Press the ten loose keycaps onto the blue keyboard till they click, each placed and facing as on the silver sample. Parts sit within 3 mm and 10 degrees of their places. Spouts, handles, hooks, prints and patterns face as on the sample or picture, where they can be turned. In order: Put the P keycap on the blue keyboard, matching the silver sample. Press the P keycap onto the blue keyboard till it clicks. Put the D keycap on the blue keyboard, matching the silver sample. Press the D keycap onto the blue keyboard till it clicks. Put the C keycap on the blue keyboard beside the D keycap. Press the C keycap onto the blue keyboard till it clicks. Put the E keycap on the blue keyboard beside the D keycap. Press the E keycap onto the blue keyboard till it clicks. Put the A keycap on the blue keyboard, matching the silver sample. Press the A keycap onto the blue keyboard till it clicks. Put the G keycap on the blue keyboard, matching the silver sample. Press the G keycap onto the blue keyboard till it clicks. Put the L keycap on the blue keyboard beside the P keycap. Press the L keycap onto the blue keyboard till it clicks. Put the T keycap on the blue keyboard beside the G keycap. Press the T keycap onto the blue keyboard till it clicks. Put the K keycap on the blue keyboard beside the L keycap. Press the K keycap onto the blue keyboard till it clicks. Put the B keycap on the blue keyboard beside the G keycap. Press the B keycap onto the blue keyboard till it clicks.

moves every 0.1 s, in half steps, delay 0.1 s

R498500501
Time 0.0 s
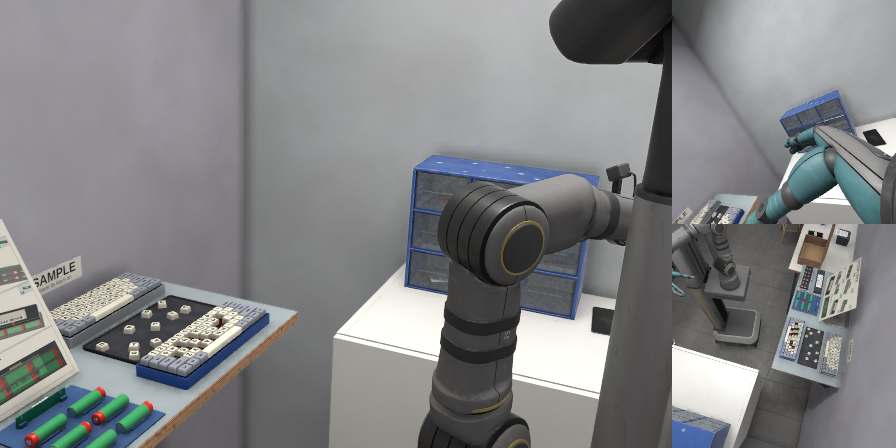C518 R575574505410525536537500593081t513490603i518589604m503590605e540557424

B502497499
B506490496
B512479491
R496500507 B518469487
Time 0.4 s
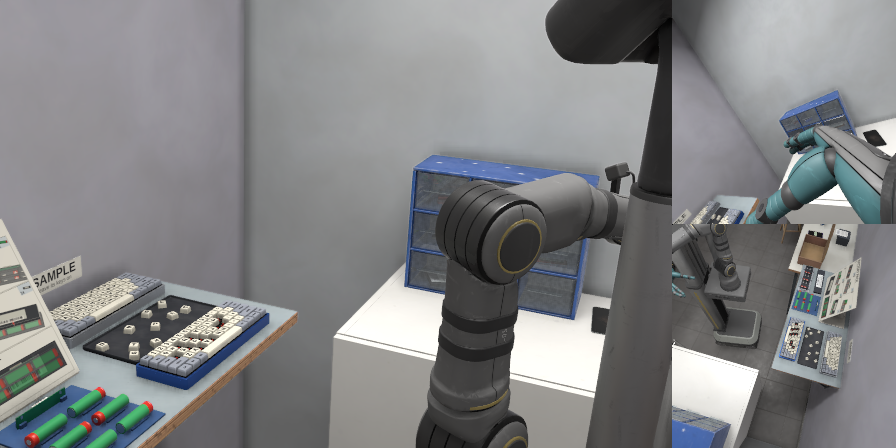C518 R574574508411525538539499592081t513490603i518589604m503590605e538557429

B523460484
B527453481
B530447478
B532443476
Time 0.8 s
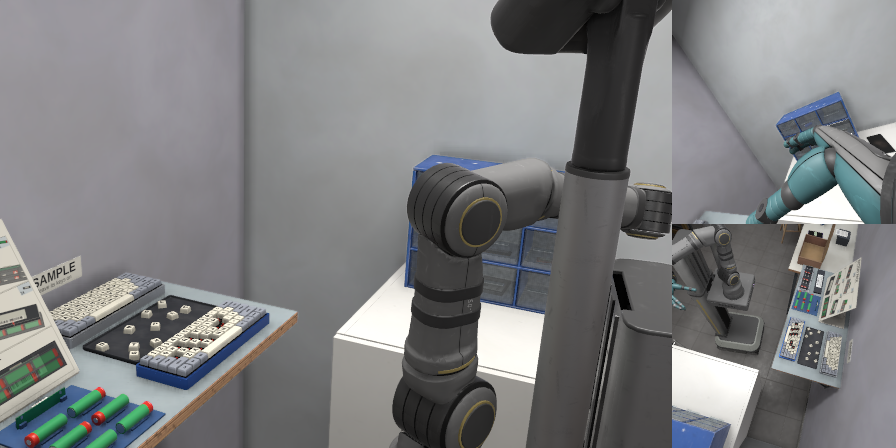C518 R572574529413525542543499590081t513490603i518589604m503590605e532557451

B533441476
B532442476
R499500502 B531445477
B529449479
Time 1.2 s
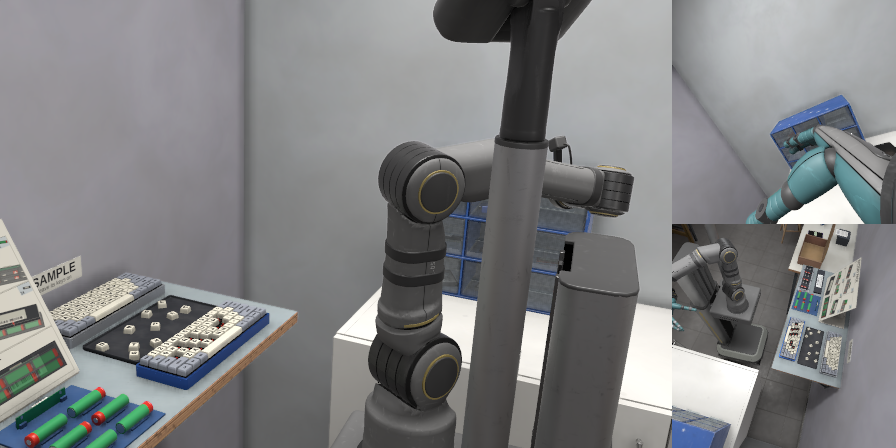C518 R572574555416525548550500587081t513490603i518589604m503590605e527557480

B525456482
B521464485
B516473489
B510483493
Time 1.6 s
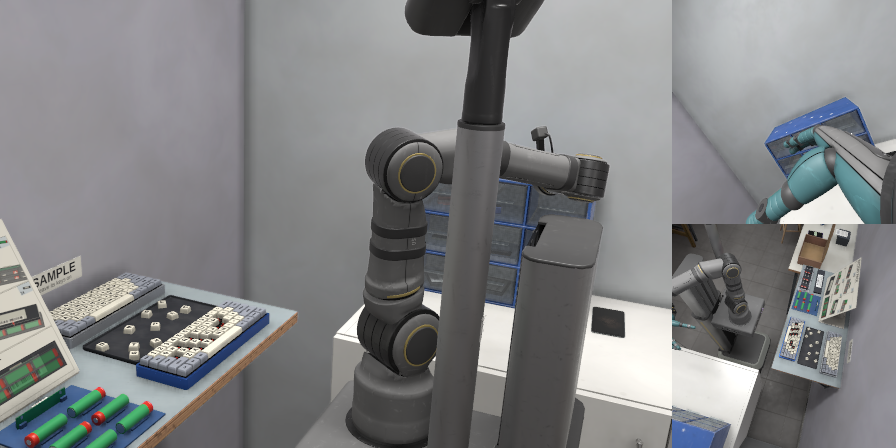C518 R572574572418525552554500584081t513490603i518589604m503590605e524557499

hold
hold
hold
hold
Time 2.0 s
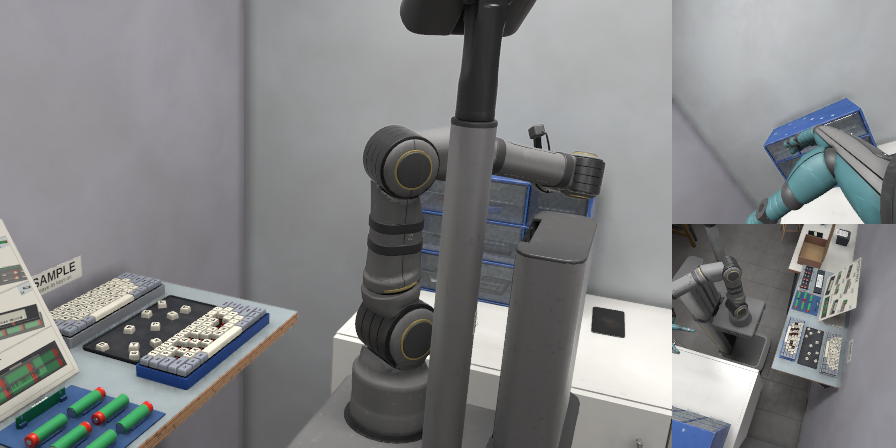C518 R573574573419525552554499584081t513490603i518589604m503590605e524557501

hold
hold
hold
R498494501
R499480502e500482500
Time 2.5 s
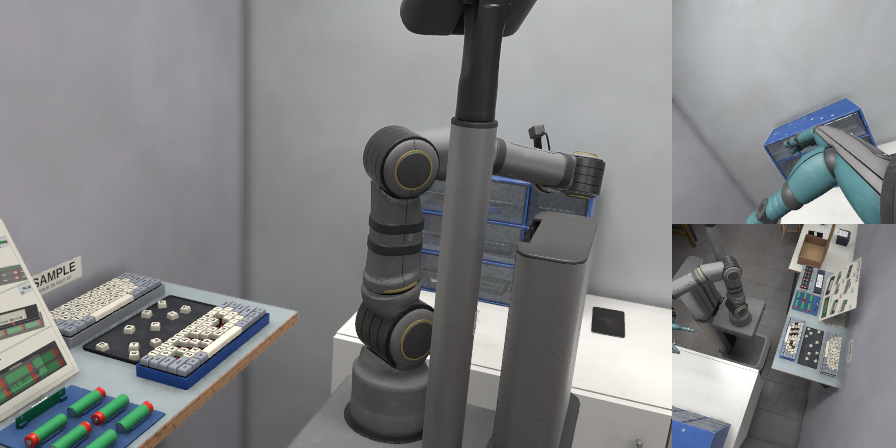C518 R573573573419525552554500584081t513490603i518589604m503590605e524557501

R499462502e500464500
R497448503e500450500
R496448501e500450500
R496454501e500452500
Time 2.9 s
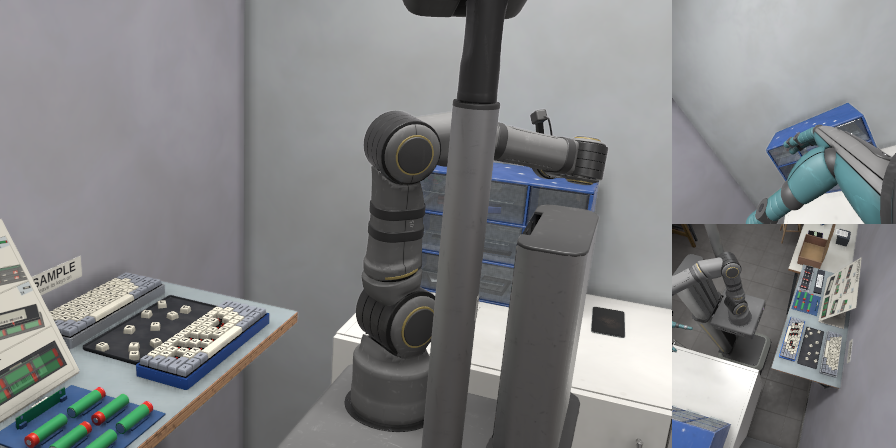C518 R573565573419525552554499584081t513490603i518589604m503590605e524549501

R498472501e500464500
R499488502
hold
hold
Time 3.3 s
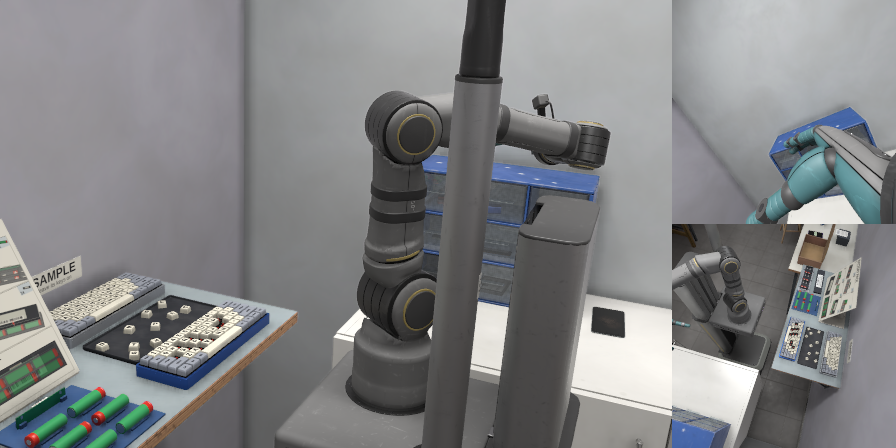C518 R573562573419525552554500584081t513490603i518589604m503590605e524545501

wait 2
Rm500499500
Ri498500500m500484499
Ri496500500m500463488
Ri496500500m501453468
Ri497500500m502465463
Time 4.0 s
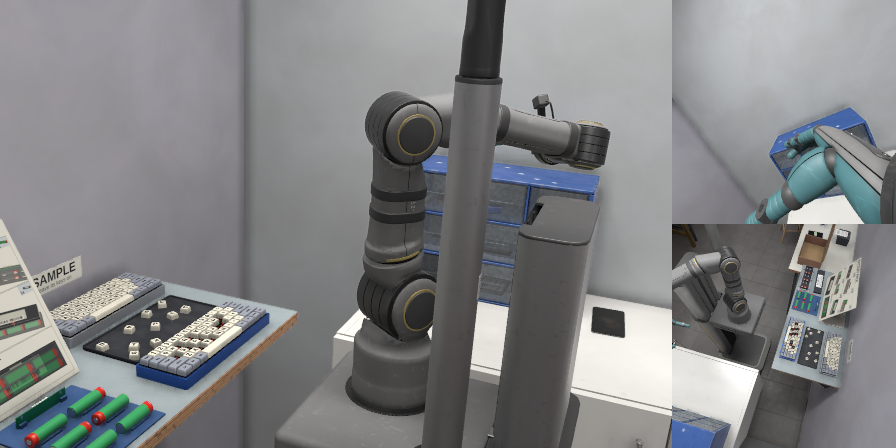C518 R573562573419525552554499584073t513490603i515589604m503561599e524545501

Rm501485474
hold
Rm500499495
Rm500500496
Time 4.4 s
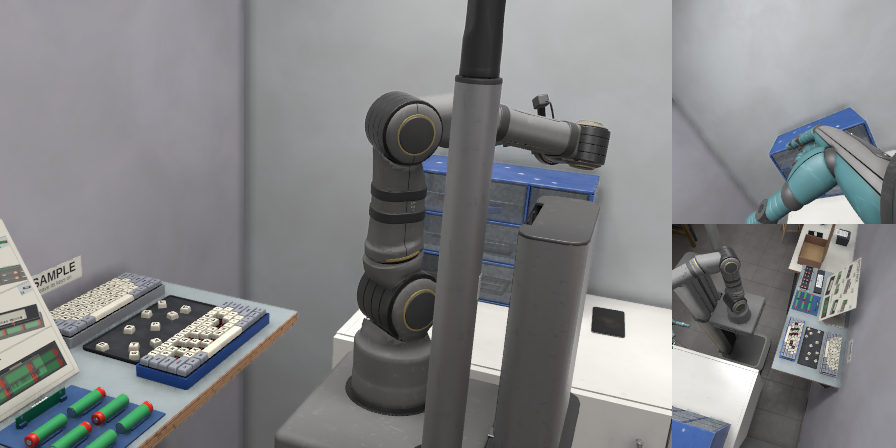C518 R573562573419525552554499584061t513490603i513589604m505537566e524545501

R497500503
R494506510496500501500
R490516522491498505500
R481530535485496506500
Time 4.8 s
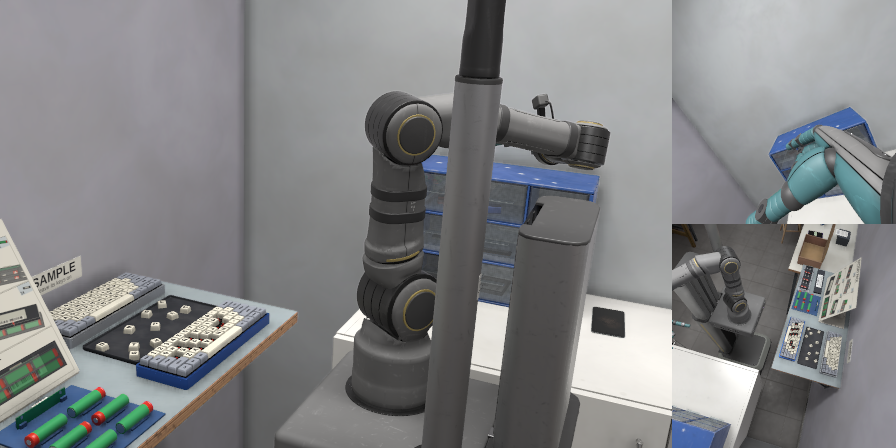C518 R572562574418525552554501584061t513489603i513589604m505537563e524545501

R472544549479494508500
R461558561473494508500e513500503
R449572570467494507500e516500504
R436584574464494504500e516498506
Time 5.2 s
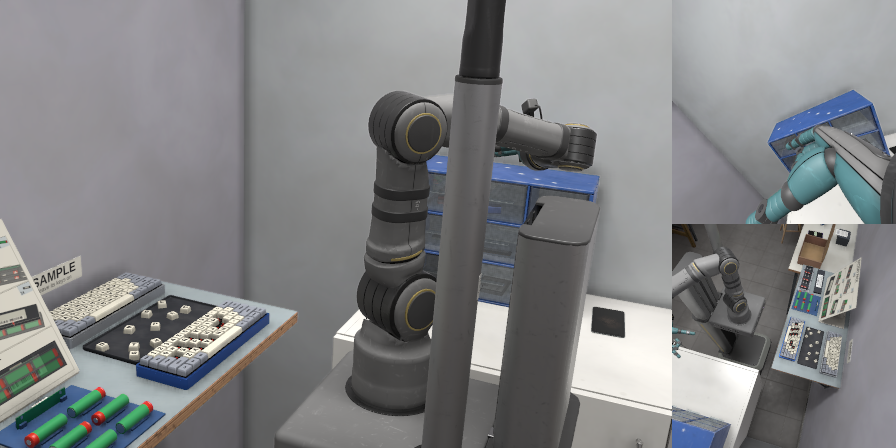C518 R567571583415527545550515585061t513489603i513589604m505537563e527545502

R422594578459492501500e516498512
R406602579457490496500e515500517
R392610574457490489500e512500521
R379614565460490482500e507500525
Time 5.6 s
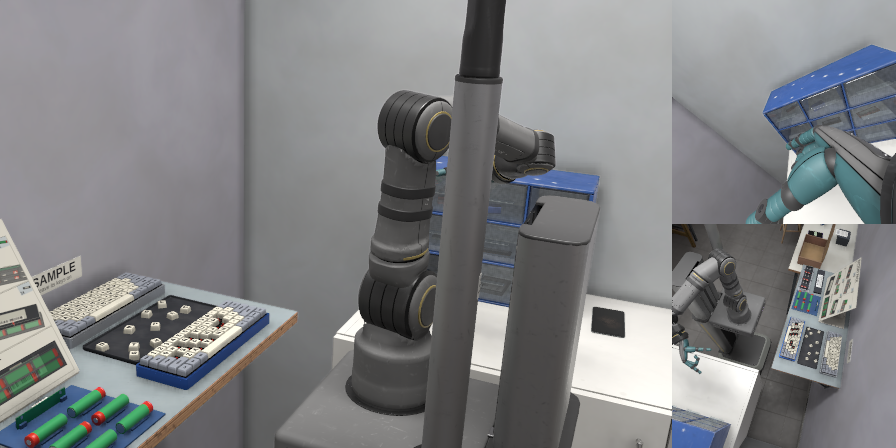C518 R553589597413537532545537581061t513489603i513589604m505537563e530544505

R368614556464488475500e504500528
R357612545469486471500
R350606534478484467500
R342596522488480464500
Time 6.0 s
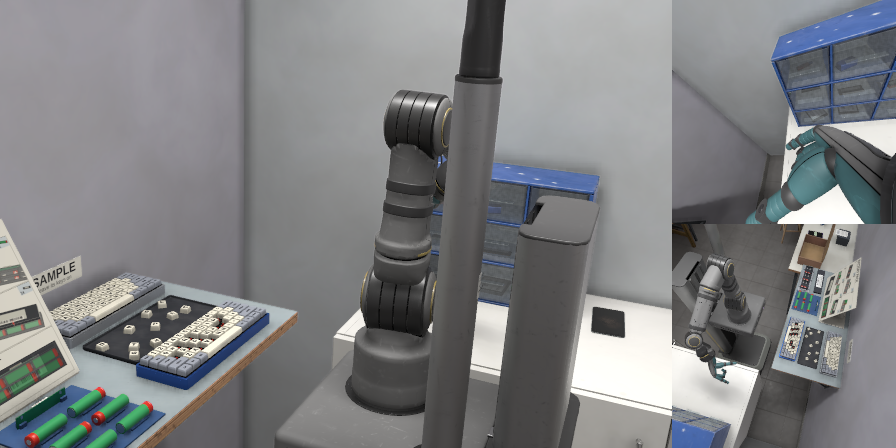C518 R528611606418555514546548575061t513489603i513589604m505537563e530545511

R335586511498476463500
R331574498509474464500
R328562486517472470500e467504522
R324550473523468477500
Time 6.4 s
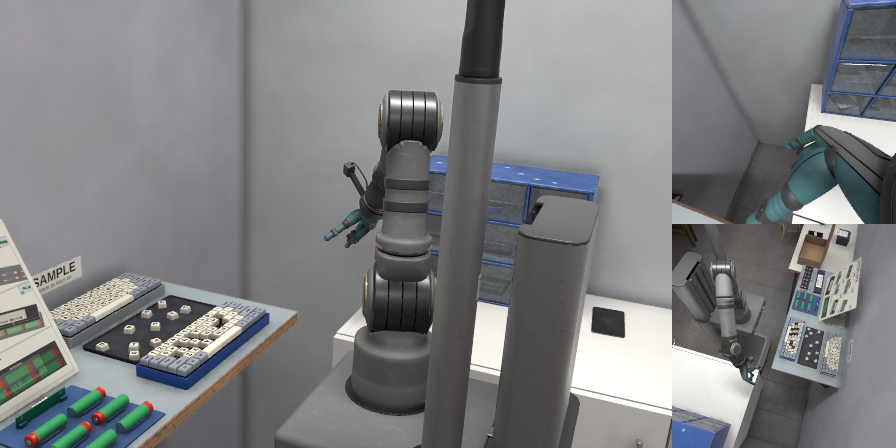C518 R499628608432573502544538581061t513489603i513589604m505537563e526545516

R318540458527464484500
R315532440530460489500
R332520427529460498500
R344512418528460503500
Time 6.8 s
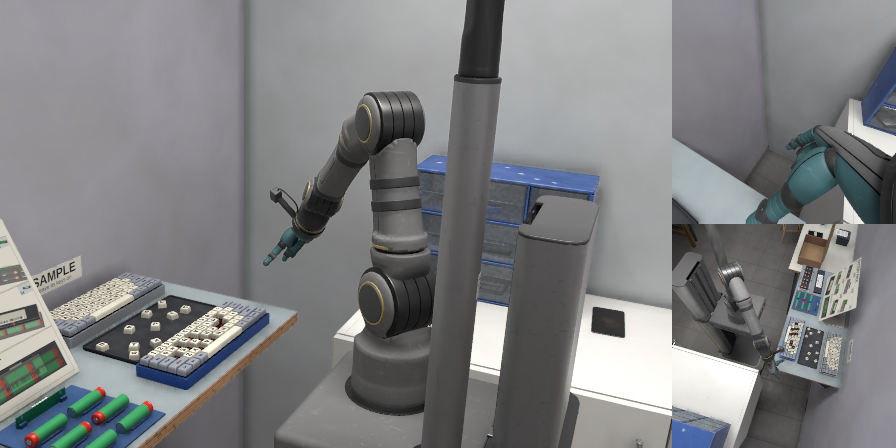C518 R467635600439579501527520594061t513489603i513589604m505537563e518546519

R356508410523462508500e464506491
R374504407519464509500e466506489
R393500410516466512500e471504487
R415500420512472511500
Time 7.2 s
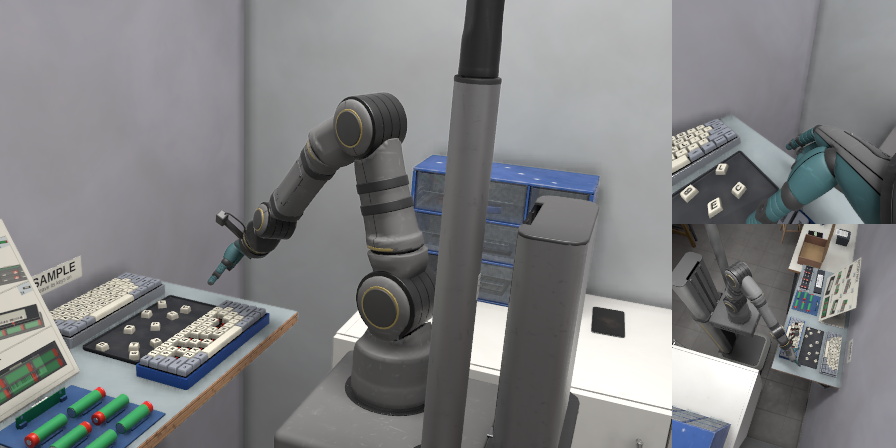C518 R441637583436577497503506600061t513489603i513589604m505537563e512547517

R435500433509478510500
R455500450504484507500
R475498470503490503500
R488500487501494502500
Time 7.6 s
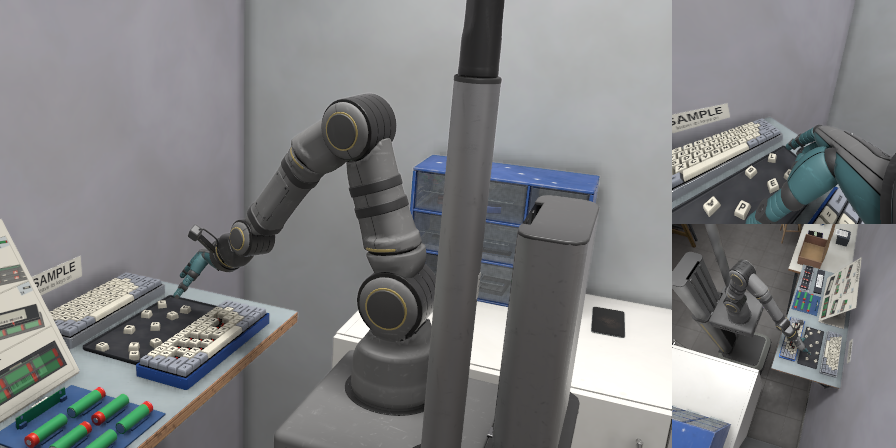C518 R430637572433573493489500599061t513489603i513589604m505537563e509548516

R497500497
hold
hold
hold
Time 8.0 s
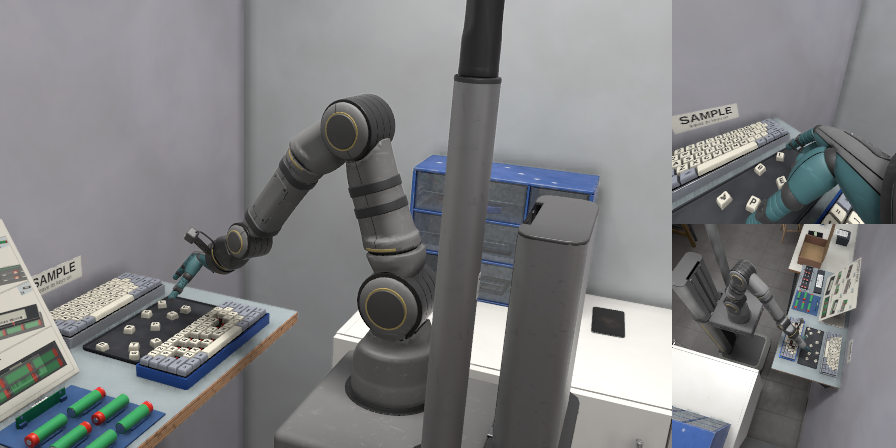C518 R429637571432573492488500599061t513489603i513589604m505537563e509548516

R498502501t500503501i500497501
R498506501t500508501i500492501
R496510499t500511497i500489496
R494516500t500512492i500487489
R491520498t500511487i500489487
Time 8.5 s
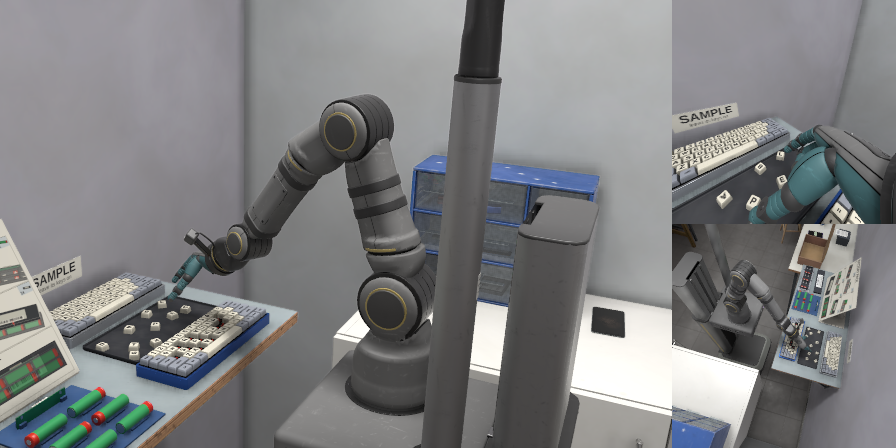C518 R429638570432573492488500599045t513500603i513577603m505537563e508548517

R491524496t500510489i500490491
R491526496t501511493i501490496
R491526496t501510497i501491499
R491526496t500505499i500495500
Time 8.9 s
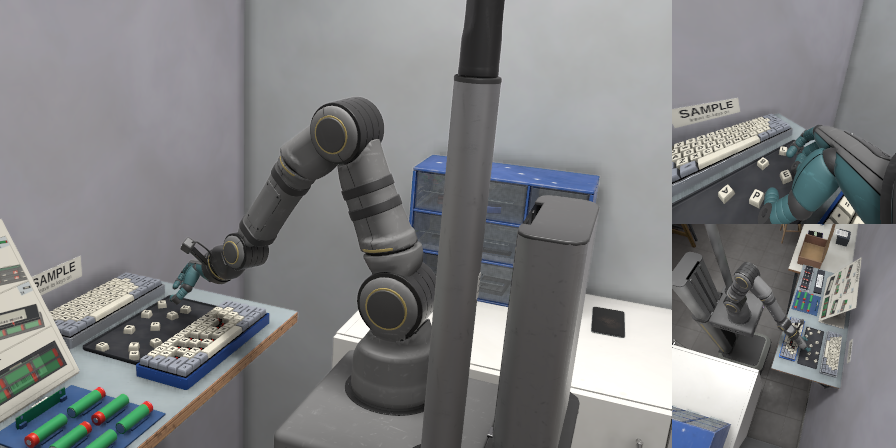C518 R427642570432573492488500599024t514513591i514563592m505537563e504550518

R491526496500502500500t500502500i500497500
R491526496t500501500
R491528496
R491524496t500503500i500499500
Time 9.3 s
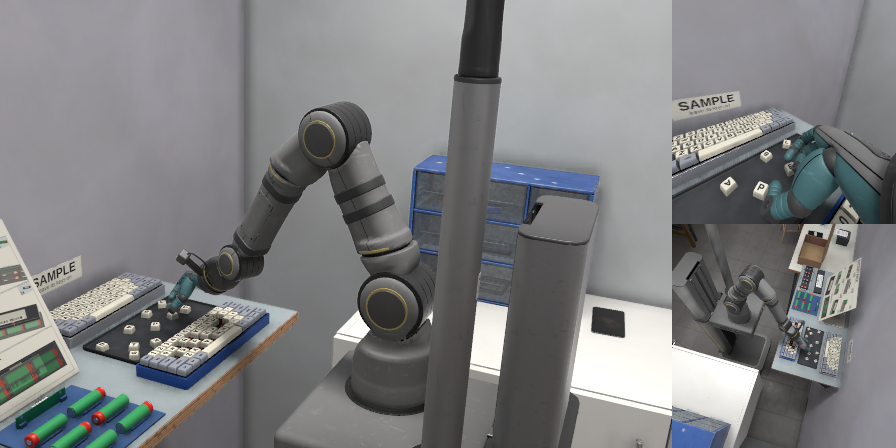C518 R425647569432573492489500599018t514517591i514559592m505537563e499552520

R493522498t500503499i501496499m500500499
R495516497t500502500i500499500
R496512499t500503499i500497499
Rt500500501i499501500
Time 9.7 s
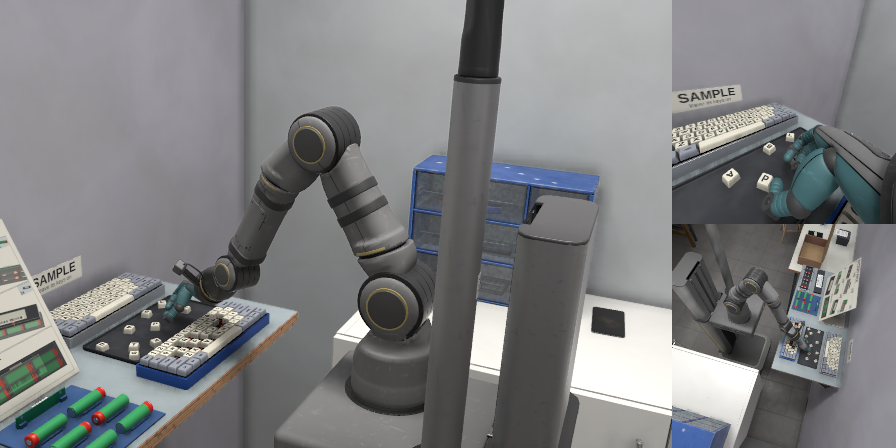C518 R424651568432573492489500599014t514520590i514557591m505537562e497554520

R500504500m500500501
Rt500499500
hold
hold
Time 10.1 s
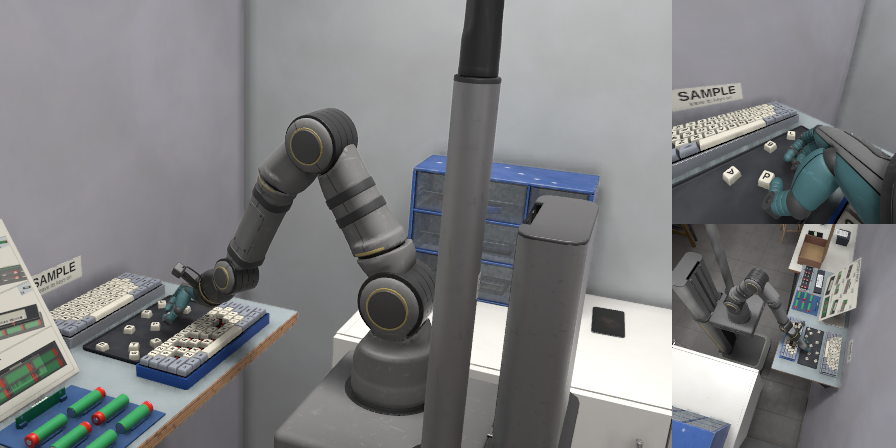C518 R424652568432573492489500599014t514520590i514558591m505536563e496554521

R490506501
R481512499
R477518498
R479518498
R485516498
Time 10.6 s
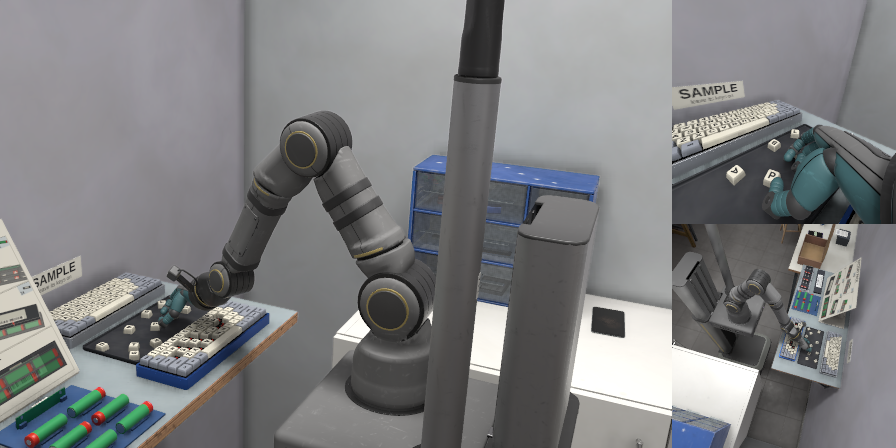C518 R421654568432573492489500599014t514520590i514558591m505537563e492557521

R492512500t500502500i500498500
R498508501t501504500i501495500
R500506500t501504500
R500502500t501504500i501495500
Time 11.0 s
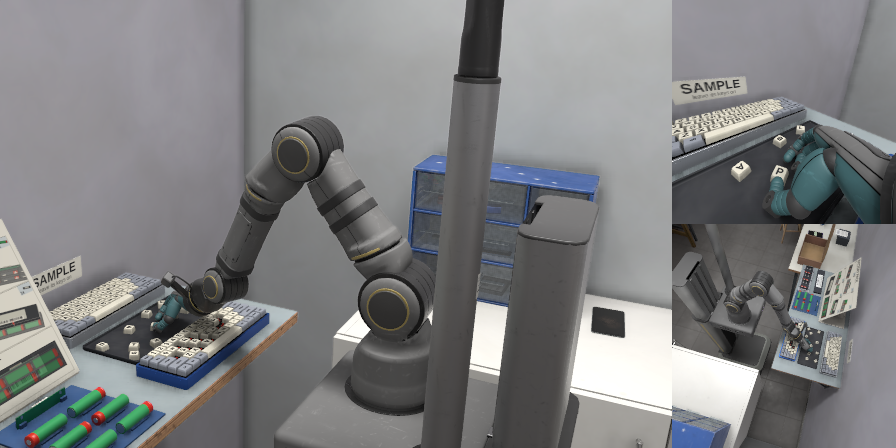C518 R419656568432573492489500599011t514523590i515555591m505536563e491558522

Ri500495500
Ri500495500
Rt500502500i500495500
Rt499499500i500499500
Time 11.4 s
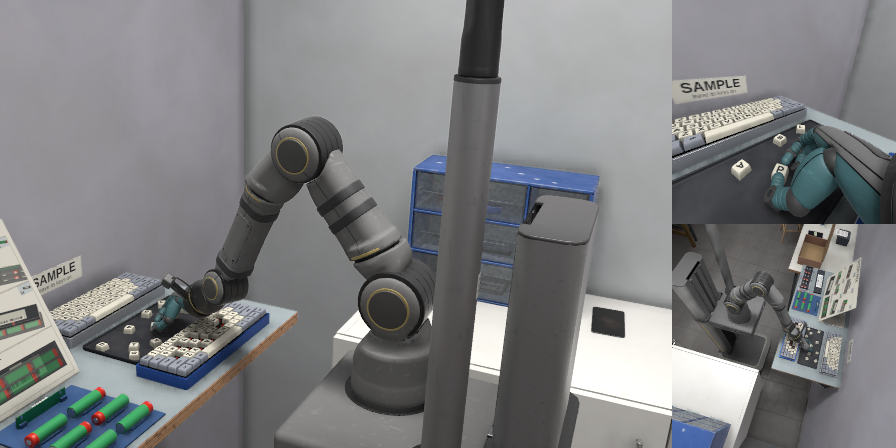C518 R419657567432573492489500599006t515525590i515550592m505536563e491558522

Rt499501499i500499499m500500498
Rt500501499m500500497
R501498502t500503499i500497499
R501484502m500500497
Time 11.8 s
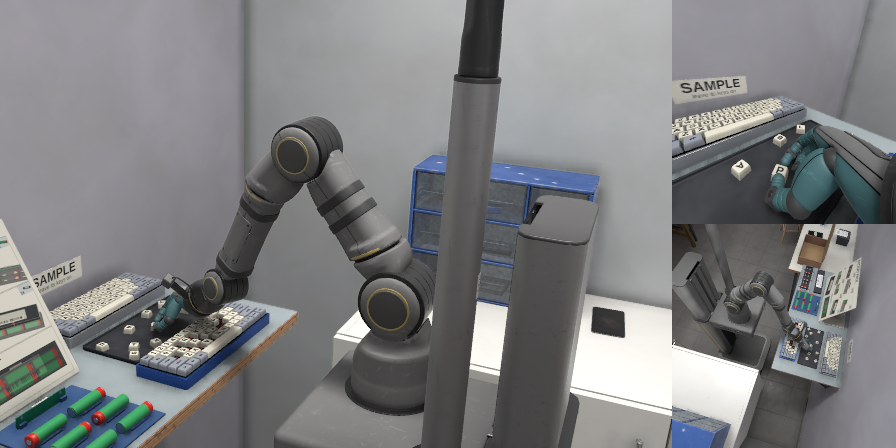C518 R419657567432573492489500599006t515525590i515550592m505537560e491558522

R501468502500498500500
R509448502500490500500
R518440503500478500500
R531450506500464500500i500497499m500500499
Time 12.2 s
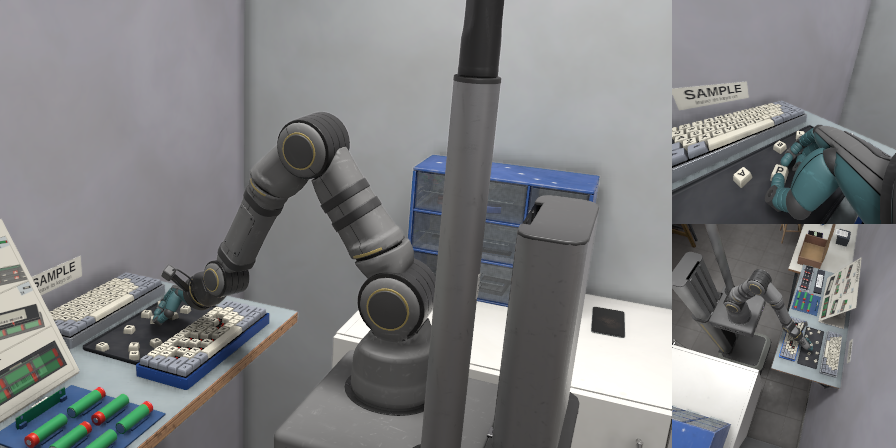C518 R420650567433573490485500599003t514527590i515548591m505536558e498554521

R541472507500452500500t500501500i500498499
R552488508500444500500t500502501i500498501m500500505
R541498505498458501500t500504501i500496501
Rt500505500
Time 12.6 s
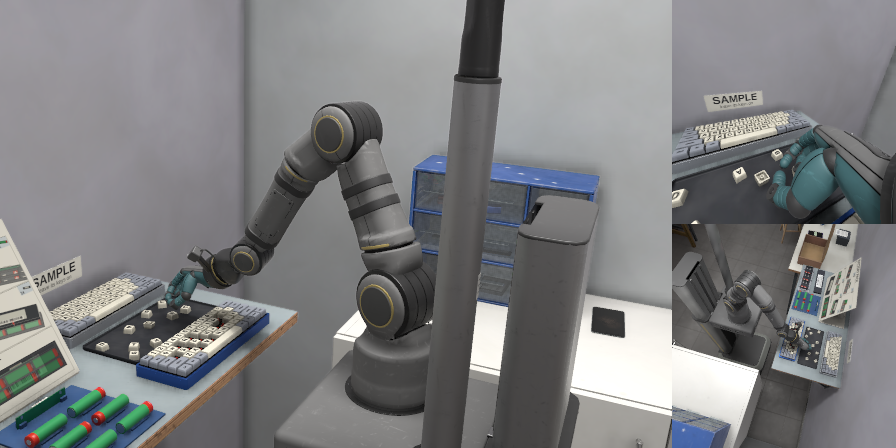C518 R428645568439573471457499590000t515529590i516546592m505536560e509552529

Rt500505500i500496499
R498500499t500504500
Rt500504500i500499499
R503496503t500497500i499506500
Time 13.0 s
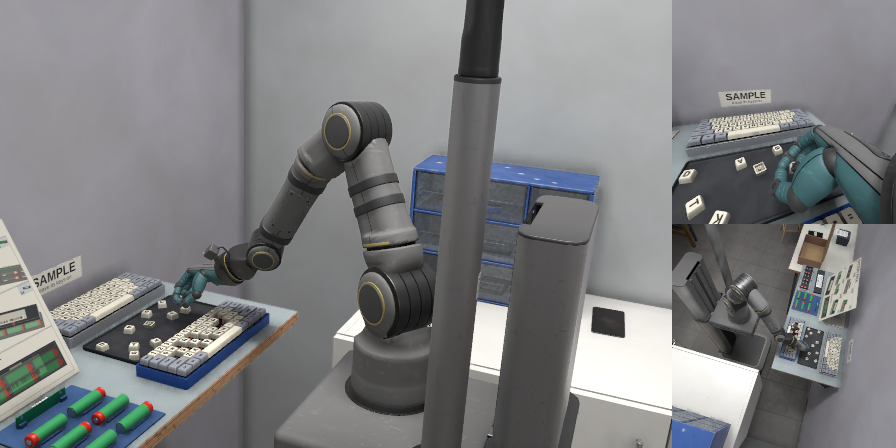C518 R430645568440573467452500588000t514534591i516543592m505536562e509552530

R512486507t500491500i499511500
R520476513t500489500i499511500
R525468514
R527468515
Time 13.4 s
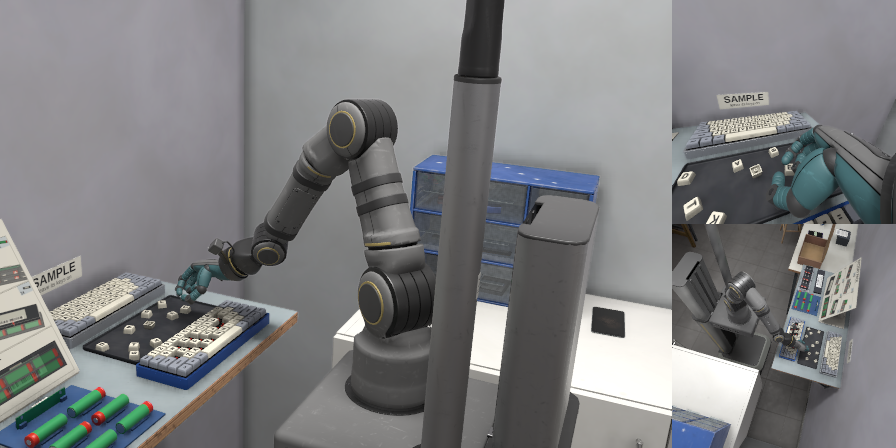C518 R433641570440573467452500588009t514524591i515555592m505536563e512550528

R527466515
R523470514
R515482510
hold
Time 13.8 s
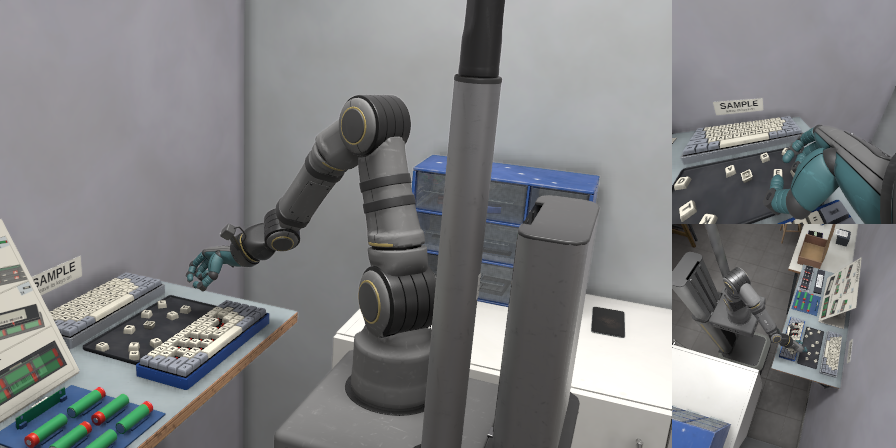C518 R437636572440573467452500588011t514523591i515556592m505536563e516548524

R501498502
hold
hold
R489508497501510502500t500498500i500502500
R479516493499522502500
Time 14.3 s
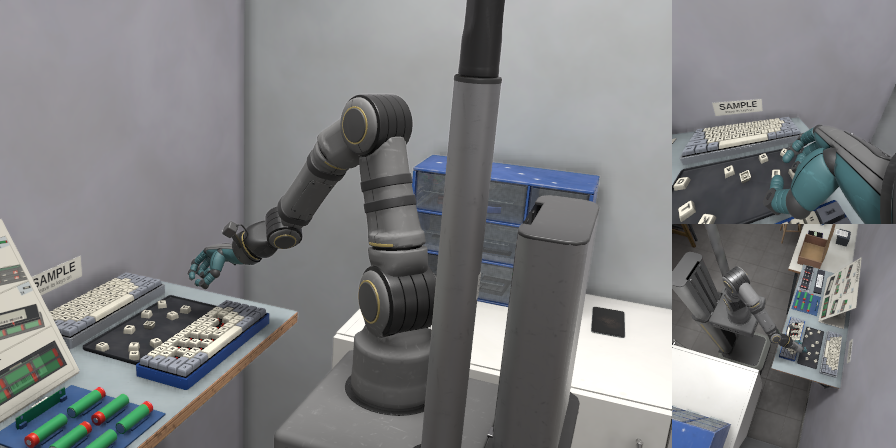C518 R437636572439573468454500589011t514522591i515556592m505536563e516548524

R468528488499536502500
R463532488499542502500e451508483
R460538484499548502500e435512475
R456542483499554504500e416520461
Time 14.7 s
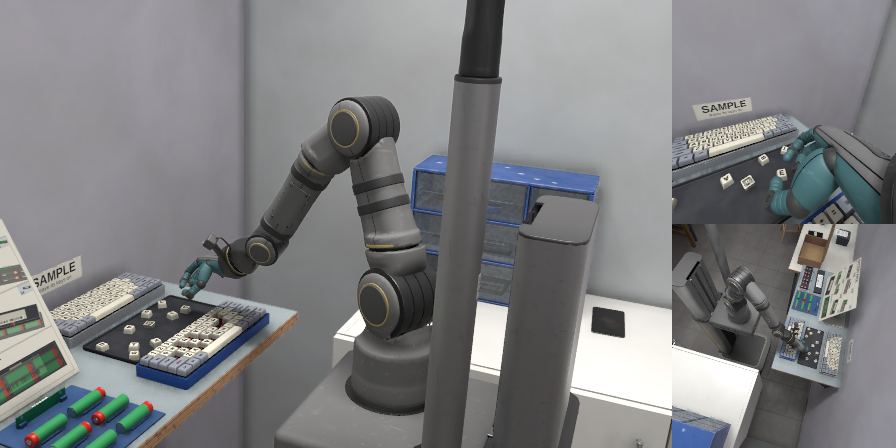C518 R430642570432571483476500597014t514521591i515558592m505536563e508549522

R452550485500562506500e398532450
R454550486502558506500e402540447
R463544488501548504500e419540454
R477530492501532502500
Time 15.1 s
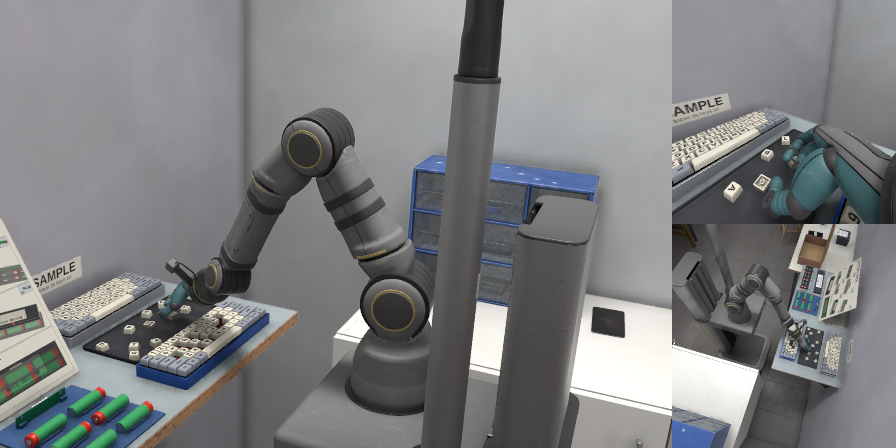C518 R422651568428569508510500599014t514521591i515558592m505536563e492556514

R491514498501516502500
R498504501
hold
hold
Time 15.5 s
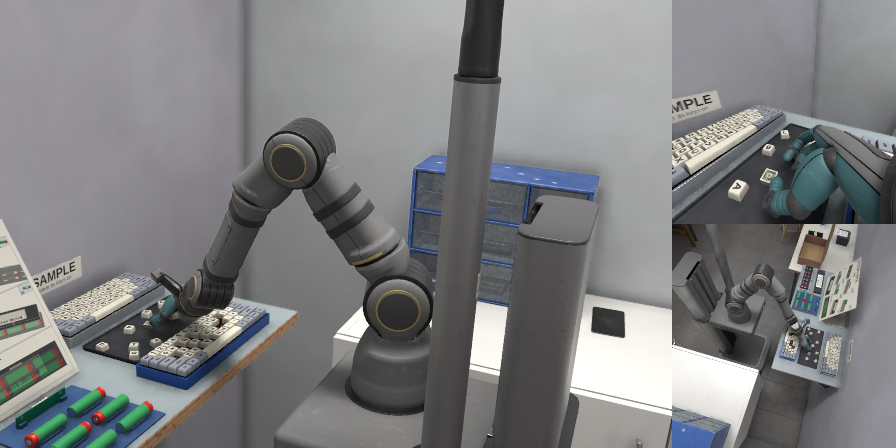C518 R420652567428568513517500598014t514521591i515558592m505536563e488558512

R499500502
R490504503
R485510504
R480514504
R483514505
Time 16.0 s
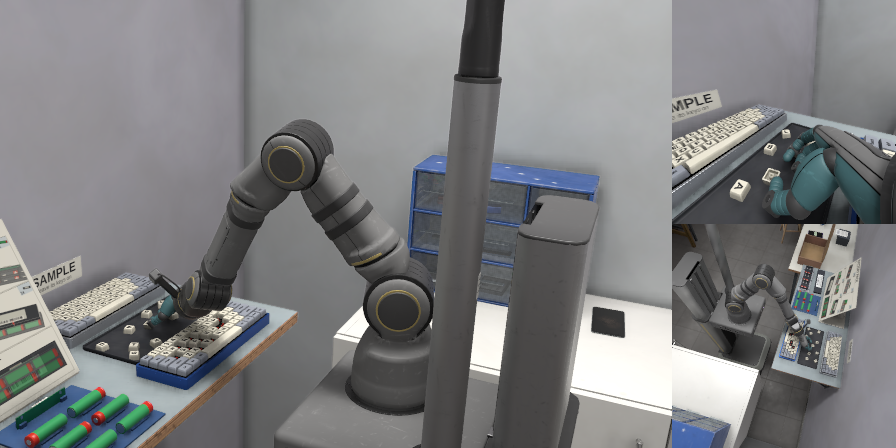C518 R419654568428568513517500598014t514521591i515558592m505536563e486559512

R487512504
R492510502500502500500t500503500i500497500
R498508501t500505500i500494500
hold
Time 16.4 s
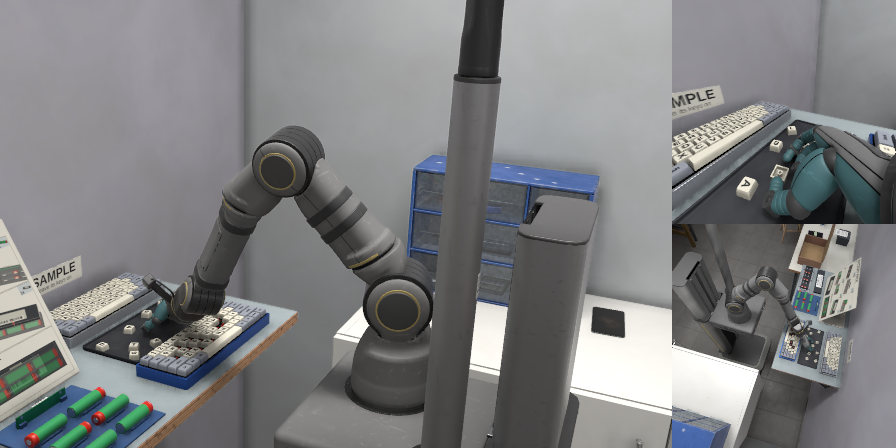C518 R416656568428568513518500598012t514522591i515556592m505536563e484561512

R501502502i500494500
Rt500502500i501494500
Rt500498499i500499499
Rt500500499i500498498m500500499
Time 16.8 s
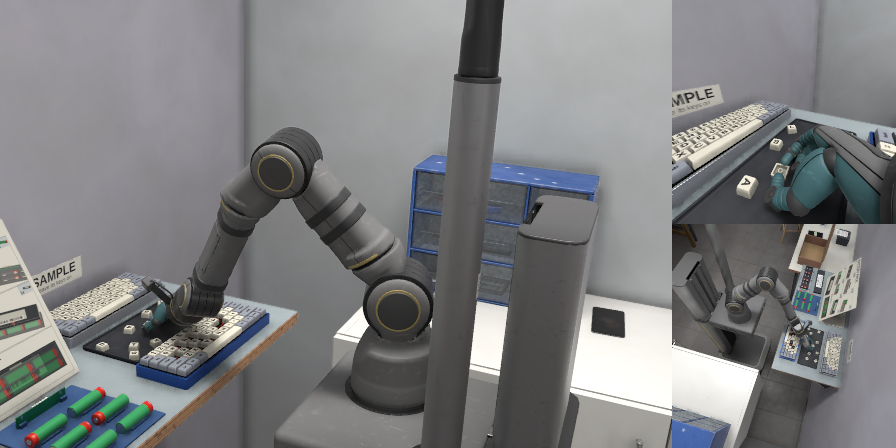C518 R416656568428568513518500598006t514525591i515551593m505536562e484561512

Ri500499498m500500497
Rt500502499i500497499
R500496500m500500497
R501490502
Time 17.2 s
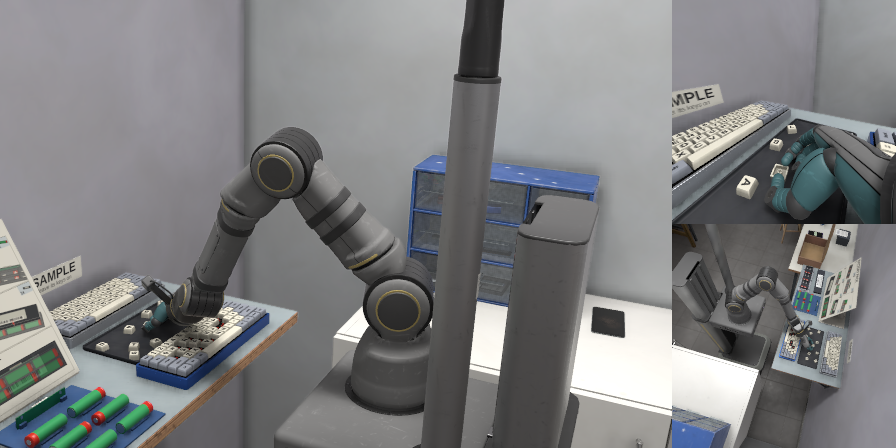C518 R416656568428568513518500598006t514525590i515550591m505536560e484561512

R501484502499500490500m500500498
R501480502496498478500
R500484500494496464500
R498490501492494457500
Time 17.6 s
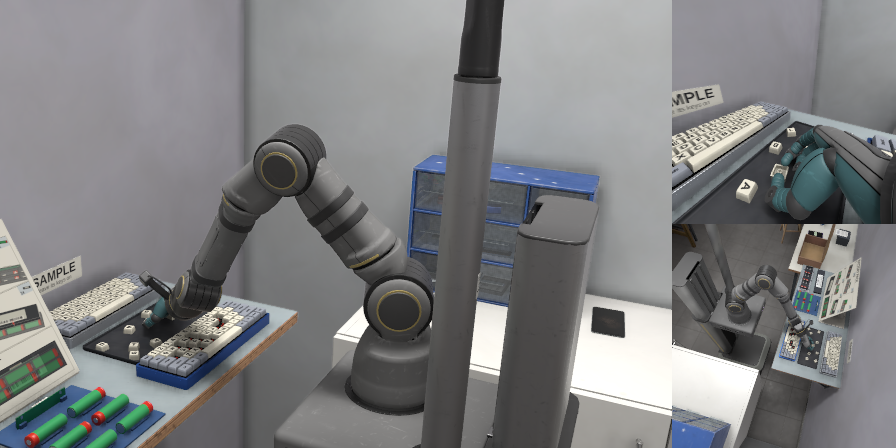C518 R417654568434574512518500598006t514525590i515551592m505536558e486559510

R496494499492492450500e509496516
R498496499492492442500
R501498498492492434500
R501500496491490430500
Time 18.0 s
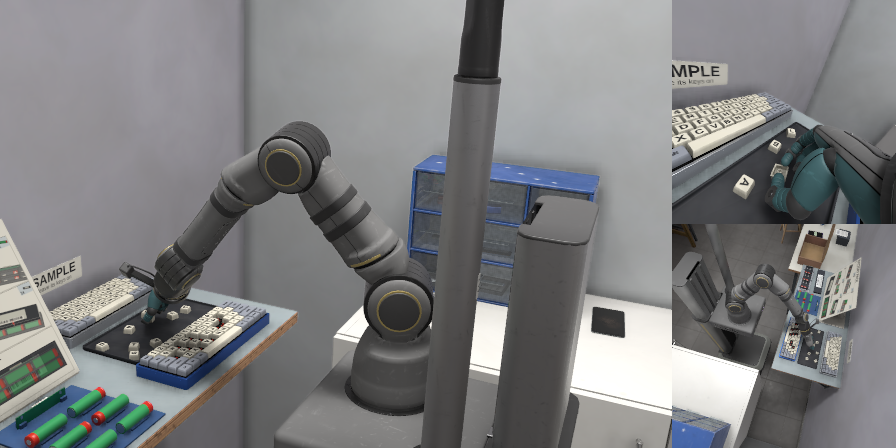C518 R417653568461592507514499599006t514525590i515551592m505536557e487559515

R500502494491490430500
R500502494491490430500
R500502494492490429500
R501504496495490431500
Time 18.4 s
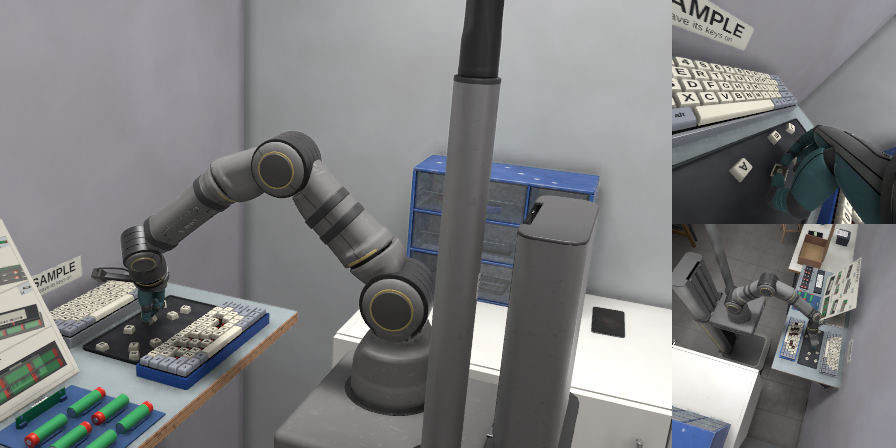C518 R418653567504600500507500600006t515525590i515551592m505536557e480567521

R501508496497490437500
R501510498498492449500
R500510500498496465500
R501510502501498483500
